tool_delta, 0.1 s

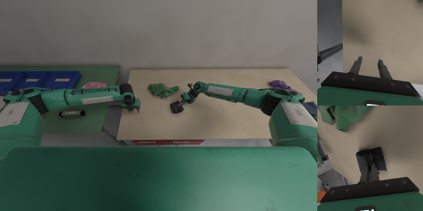R 167 705 453, -54 83 -15, 80 56 19, 7. L -170 645 364, 1 100 0, 100 -1 -1, 49. Base. Head 0 57. Camera 1547, 0 84 54, 100 0 0

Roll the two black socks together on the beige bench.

R501501499498500500522 L500500500 B500500500 E500500
